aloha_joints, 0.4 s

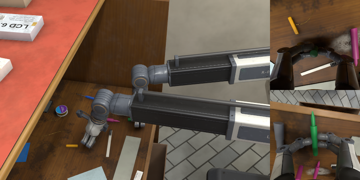R joints -13 85 188 0 -85 -88, 641 -34 -2, 0 0 -100, -19 98 0, 10, tips 0 -15 128, 12 12 129, -12 12 129. L joints -4 86 268 3 -69 78, 801 99 13, 27 -8 -96, -27 -96 0, 8, tips 0 14 128, 12 -10 130, -12 -13 130. Torso joints 531. Camera 503 770 949, 14 -71 -69, -98 -19 0
[-0.076, 1.494, 0.268, 0.059, -1.213, 1.361, 0.07, 0.000, 0.014, 0.128, 0.012, -0.010, 0.130, -0.012, -0.013, 0.130, -0.227, 1.476, 0.188, -0.004, -1.475, -1.531, 0.08, 0.000, -0.015, 0.128, 0.012, 0.012, 0.129, -0.012, 0.012, 0.129, 0.531]

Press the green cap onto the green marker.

[-0.072, 1.533, 0.263, 0.077, -1.249, 1.358, 0.00, 0.000, 0.006, 0.125, 0.012, -0.003, 0.127, -0.012, -0.006, 0.127, -0.220, 1.523, 0.189, 0.014, -1.523, -1.496, 0.00, 0.000, -0.002, 0.121, 0.012, 0.001, 0.124, -0.012, 0.001, 0.124, 0.531]
